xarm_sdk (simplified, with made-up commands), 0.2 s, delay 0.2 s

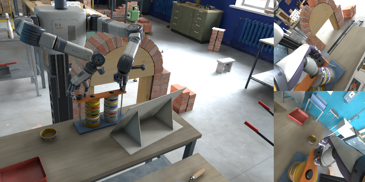R 540 -59 216, 0 0 -100, -3 -100 0, 41, tips 15 19 124, 24 75 125, 6 75 125, -10 40 66, -22 39 60. L 541 200 216, 0 0 -100, 94 -35 0, 41, tips 15 -19 124, 24 -75 125, 6 -75 125, -10 -40 66, -22 -39 59. Base. Camera 1554 -395 856, -72 50 -49, 52 85 10
right.set_servo_cartesian([539.9, -59.4, 215.8, 179.8, -0.1, -2.0])
right.set_gripper_position(366)
right.move_thumb(15.2, 18.7, 124.2)
right.move_index(23.6, 74.9, 125.3)
right.move_middle(6.1, 75.1, 125.0)
right.move_ring(-9.7, 40.2, 66.2)
right.move_little(-21.5, 39.4, 59.8)
left.set_servo_cartesian([541.4, 200.2, 215.5, 179.8, 0.0, 69.8])
left.set_gripper_position(367)
left.move_thumb(15.2, -18.6, 124.2)
left.move_index(23.6, -74.9, 125.3)
left.move_middle(6.1, -75.1, 125.0)
left.move_ring(-10.0, -39.9, 66.1)
left.move_little(-21.6, -38.9, 59.5)
base.move(0.0, 0.0, 0.0)

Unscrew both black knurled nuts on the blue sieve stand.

right.set_servo_cartesian([539.9, -59.4, 215.9, 179.9, -0.2, -2.0])
right.set_gripper_position(272)
right.move_thumb(15.2, 23.7, 124.2)
right.move_index(23.6, 68.9, 125.3)
right.move_middle(6.1, 71.1, 125.0)
right.move_ring(-9.7, 40.2, 66.3)
right.move_little(-20.5, 39.4, 59.4)
left.set_servo_cartesian([540.4, 200.0, 215.5, 179.7, 0.0, 69.8])
left.set_gripper_position(277)
left.move_thumb(15.2, -23.6, 124.2)
left.move_index(23.6, -68.9, 125.3)
left.move_middle(6.1, -71.1, 125.0)
left.move_ring(-10.7, -40.0, 66.2)
left.move_little(-21.4, -39.0, 59.5)
